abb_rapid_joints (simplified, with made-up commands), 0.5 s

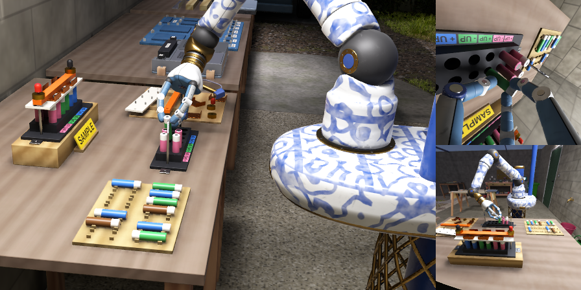R joints 52 50 11 95 39 67 -140, 471 -161 86, 22 74 -64, 23 59 77, 22, tips 0 -28 146, 13 4 150, -15 5 151. Torso joints 591. Base. Camera 269 1100 557, 6 -92 -39, -99 -9 5
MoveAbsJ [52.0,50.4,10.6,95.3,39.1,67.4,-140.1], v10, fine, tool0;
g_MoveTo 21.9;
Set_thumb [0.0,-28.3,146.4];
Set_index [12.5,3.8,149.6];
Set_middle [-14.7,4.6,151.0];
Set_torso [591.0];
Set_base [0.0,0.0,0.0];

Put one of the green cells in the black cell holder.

MoveAbsJ [51.4,51.7,10.7,94.5,39.2,66.8,-139.6], v30, fine, tool0;
g_MoveTo 7.4;
Set_thumb [0.0,-28.2,146.3];
Set_index [-0.4,3.5,144.6];
Set_middle [-1.1,2.0,146.2];
Set_base [0.1,-0.1,0.0];
